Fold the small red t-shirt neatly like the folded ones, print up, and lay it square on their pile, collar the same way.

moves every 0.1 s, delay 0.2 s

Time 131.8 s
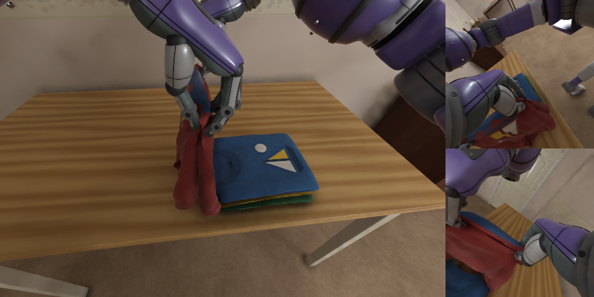C545 R489534338483599498402483490005t514541622i516561625m504560625r488555622e571521301 L493534298483599498402483490003t516458622i526442624m504439625r487444622e410508280 E494545

B500474500
B500480500
B500489500
hold
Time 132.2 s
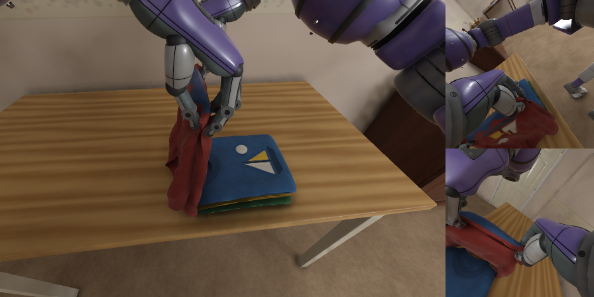C545 R489534338482598498402482490005t514541622i516561625m504560625r488555622e571521301 L493534298482598498402482490003t515458622i526442624m504439625r487444622e410508280 E494545

hold
hold
hold
hold
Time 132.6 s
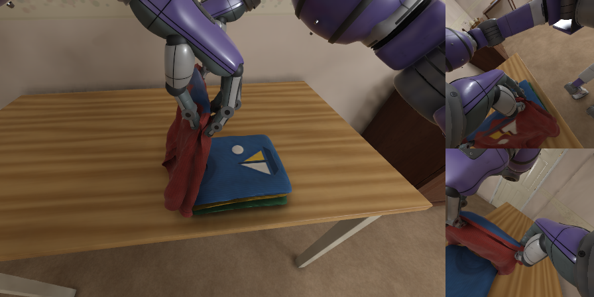C545 R489534338483598498402483490005t514541622i516561625m504560625r488555622e572521301 L493534298483598498402483490003t515458622i526442624m504439625r487444622e411508280 E494545

hold
hold
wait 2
R502502500500500501500 L502502500500500501500
R505504501500500502500 L505503501500500502500
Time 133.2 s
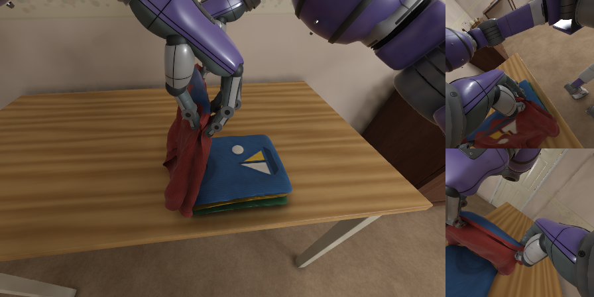C545 R489534338483598498402483490005t514541622i516561625m504560625r488555622e572521301 L493534298483598498402483490003t515458622i526442624m504439625r487444622e411508280 E494545

R507505502500500502500 L507504501500500502500
R507505501499500503500 L507505501500500503500
R507505501499500503500 L507506501499500503500
R508506502500500503500 L508506501499500503500
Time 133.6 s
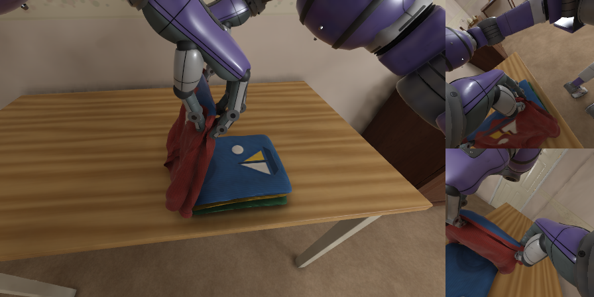C545 R491536338480598498403480490005t514541622i516561625m504560625r488555622e574523301 L495536298480598498403480490003t515458622i526442624m504439625r487444622e413508281 E494545

R509507502500500504500 L509507501500500503500
R509507501499500504500 L509507502500500504500
R510508501499500504500 L510508502500500504500
R510509501500500504500 L510509501500500504500
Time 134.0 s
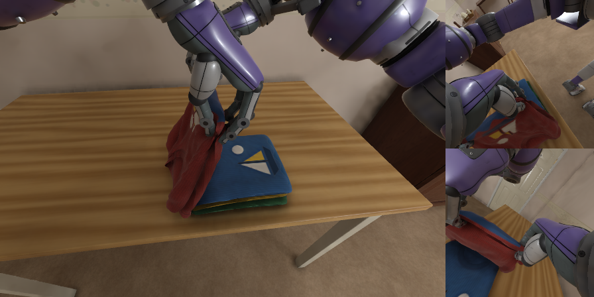C545 R495539339474597497404474490005t514541622i516562625m504560625r488555622e579527299 L499539299474597497404474490003t515458622i526442624m504439625r487444622e419507284 E494545

R510510502500500504500 L510509501499500504500
R509509501499500504500 L510509501499500503500
R510510501499500504500 L510511501500500504500
R510511501499500504500 L510511501500500504500
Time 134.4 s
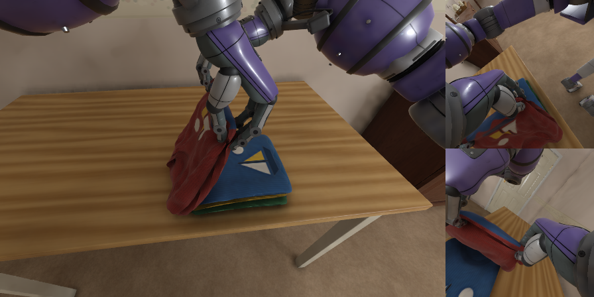C545 R498542339470595497405469490005t514541622i516562625m504560625r488555622e582531298 L502542299470595497405469490003t515458622i526442624m504439625r487444622e423507287 E494545

R511512502500500504500 L511511501500500504500
R511512501500500504500 L510512501500500504500
R511512501499500504500 L510512501499500504500e515498504
R511512501499500504500 L511511501499500504500
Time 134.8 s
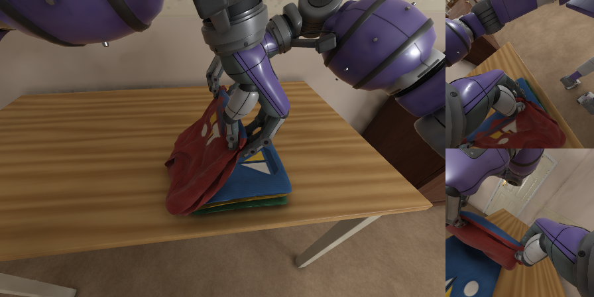C545 R502547340464593496407464490005t514541622i516562625m504560625r488555622e586535296 L507547300464593496407464490002t515458622i526442624m504439625r487444622e429507289 E494545

R511512502499501504500 L511511501500500504500
R511512502500500505500 L511512501500500505500
R510512501500500505500 L511513501500500505500
R511513501499500504500 L511513501500500504500
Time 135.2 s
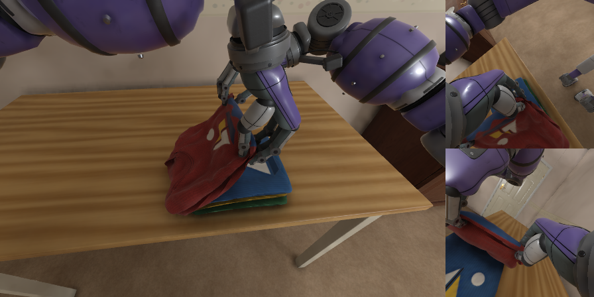C545 R507552340458591496410458491005t514541622i516562625m504560625r488555622e590540293 L511552300458591496410458491002t515458622i525442624m504439625r487444622e436507291 E494545

R511512501499500504500 L511512501499500504500
R511512502499500505500 L511512501499500504500
R511512502499500505500 L511512501500500504500
R511512501499500504500 L511512501500500505500
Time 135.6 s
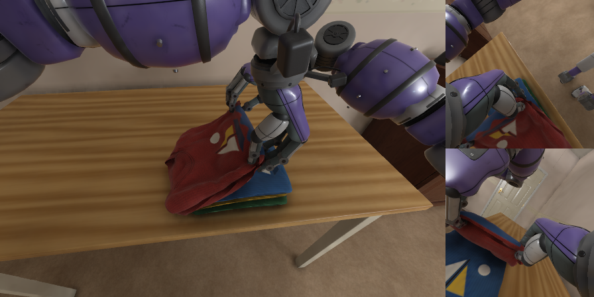C545 R511557341452588495413452491005t515542622i516562625m504560625r488555622e593545290 L515557301452588495413452491002t515458622i525442624m504439625r487444622e443508292 E494545

R511511501500500504500 L511511501500500505500
R511511501500500504500 L511510501500500504500
R511510501500500504500 L511510501500500503500
R510509501499500504500 L511510501500500503500
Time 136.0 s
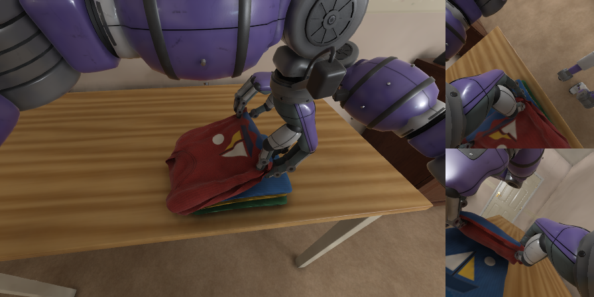C545 R516562341447584494416446491004t515542622i516562625m504560625r488555622e595549287 L520562301446584494416446491002t515458622i525442624m504439625r487444622e451509293 E494545

R510509501499500503500 L510509501500500503500
R510509501499500503500 L510508501500500503500
R510508502500501503500 L510508501500500503500
R509507502500501503500 L509507501499500503500e515499498
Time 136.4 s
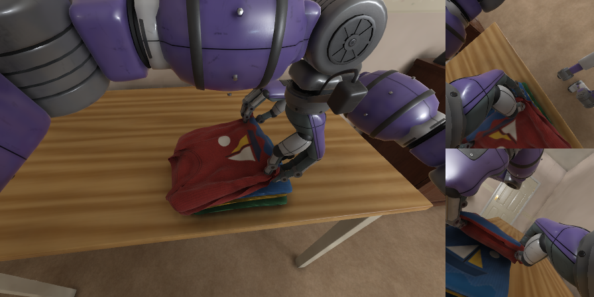C545 R520566341442581494419442491004t515542622i516562625m504560625r488555622e597552285 L524566301442582494419442491002t515458622i525443624m504439625r487444622e459511294 E494545

R509507501500500503500 L509507501499500503500e516500498
R509507501 L509506501500500503500
R508507501499500502500 L508506501m501514494
R507505501499500502500 L507505501500500502500e510508500
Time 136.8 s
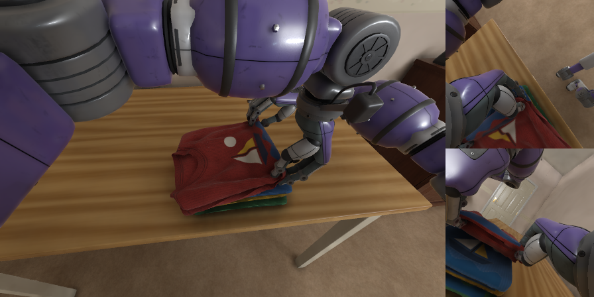C545 R524570342439579494422438492004t515542622i516562625m504560625r488555622e598554283 L529570302438578493422438492002t515458622i525443624m504439625r487444622e467512293 E494545

R506504501500500502500 L506505500500500502500e510512500
R506504501500500502500 L506504500500500502500e510511500
L504502500
R501501500
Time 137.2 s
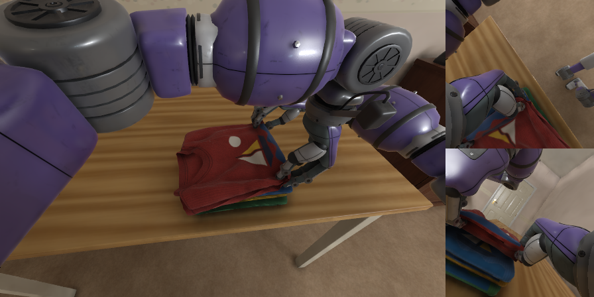C545 R527571342436577493424436492004t515542622i516562625m504560625r488555622e598555282 L531571302436577493424436492002t515458622i526443624m505439625r487444622e471516293 E494545

hold
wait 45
Rt505530483i504476490m501488494 Lt505470484i494519492m500513495
Rt502515494i504485495m501493497r500503500 Lt502486494i495510496m499507497r501498500
Rt500497501i503495499m500499499r500505500 Lt501504501i497500500m499502499r501495500
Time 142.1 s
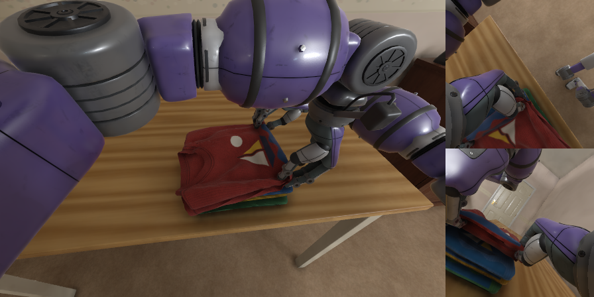C545 R527571342436577493424436492004t515542622i516562625m504560625r488555622e598555282 L532571302436577493424436492002t515458622i525443624m505439625r487444622e472516293 E494545

Rt499491502i502499500m500501500r500506500 Lt502509503i501498501m499500500r500494500
Rt499491502i501499500 Lt502509503r500496500
Ri501498500m500499500r500501500 Lt502506502m500501500r500499500
Rt499494500i501502500m500502500r500503500 Lt501506500i500497500m500497500r500497500
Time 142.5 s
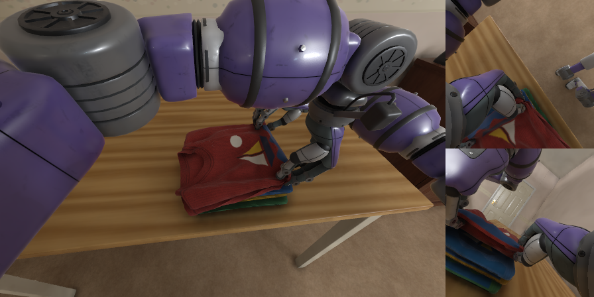C545 R527571342436577493424436492011t515535624i521561625m504561625r488560622e598555282 L532571302436576493424436492010t514465624i521440625m504439625r488439622e472516293 E494545

Rt500497500i500502500 Lt500503500
Rt500499500 Lt499501499
Rt500502500 Lt499498500i500500499m501500500r500501500
Rt500499500i500503500m500503500r500503500 Lt500501500i500497500m500498500r500497500
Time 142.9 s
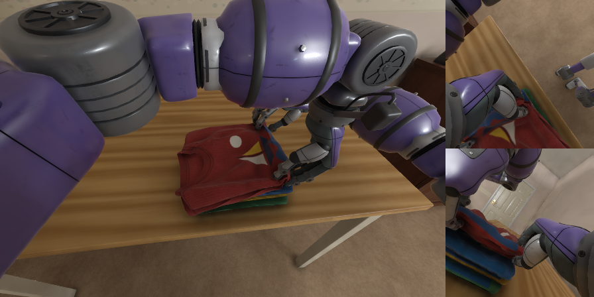C545 R527571342436577493424436492018t515529625i521562625m504562625r488563622e598555282 L532571302436576493424436492018t516471625i521437626m504437625r487437622e472516293 E494545

R501500500t500501500i500501500m500501500r500500499 Lt500499500i500499500m501500500r500499500
R501499500t500496500i500505500m500505500r500505500 L501499500t500505500i500495501m500495500r500495500
R502499500t500499500i500501500m500501500r500501500 L502499501t500501500i500499500m500499500r500499500
R502498500t500495500i500505500m500505500r500505500 L503498501t500505500i500496500m500495500r500496500
R503498501t500499500i500501500m500501500r500501500 L503498500t500502500i500499500m500499500r500499500
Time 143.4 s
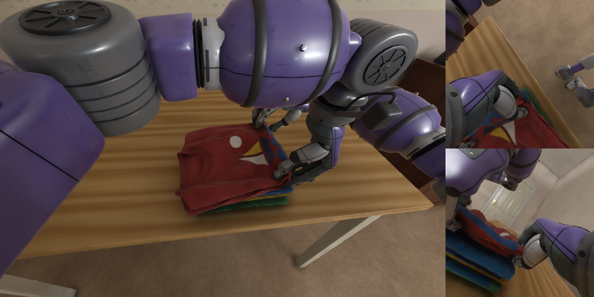C545 R528571342436577493424436492023t515528625i521566625m504566625r487567622e598555282 L532571302436576493424436492023t515472625i521434626m504434625r487433622e472516293 E494545

R504497501t500495500i500504500m500504500r500504500 L504497500500500499500t500505500i500496500m500496500r500496500
R505496500500500498500t500498500i500502500m500502500r500502500 L505496501500500498500t500502500m500498500
R506495500t500495500i500504500m500504500r500504500 L506495501500500498500t500504500i500496500m500496500r500495500
R507494501501500498500t501498500 L507494501500500498500r500497500
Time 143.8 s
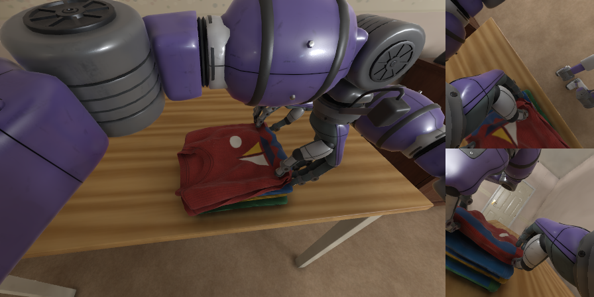C545 R529570342436577493424436492030t514524625i521569626m504569625r487570622e598555282 L533570302437577493423436492030t515476625i521431626m504431625r487430622e473516292 E494545

R509493501501500497500t501496500i500504500m500504500r500504500 L509494501501500497500t500504500i500496500m500496500r500496500
R510493501500500496500i500503500m500503500r500503500 L510493501501500496500m500497500
R510492501500500495500t500496500i500504500m500504500r500504500 L510492501501500495500t500504500i500496500m500496500r500497500
R510491502501500493500i500503500m500504500r500503500 L510491501500500494500i500497500m500497500r500497500
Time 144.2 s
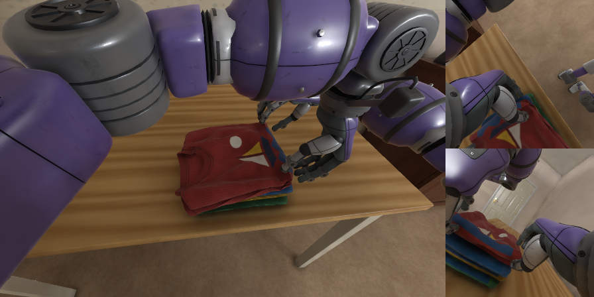C545 R533567343440579494421439492038t515521625i521573626m504573625r487574622e600552282 L537568303440580494421439491038t515479625i521427626m504427626r487426622e474515292 E494545

R511490502501500493500t500496500i500504500m500504500r500504500 L508490501500500493500t501504500i500496500m500497500r500496500
R511489501501500493500m500503500 L505488501501500492500m500497500
R509489501501500493500t500495500i500504500m500503500r500504500 L502487500501500491500t500504500i500496500m500496500r500496500e486492502
R508489501501500492500t500498500m500503500 L501487500501500491500m500496500e485491502
